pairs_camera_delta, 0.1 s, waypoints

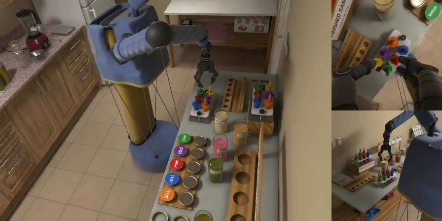R 267 -184 1839, 11 73 67, -96 24 -10, 55, tips 0 -39 176, 15 38 178, -15 38 178. Base. Camera 1397, -11 -73 -68

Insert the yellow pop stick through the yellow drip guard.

done
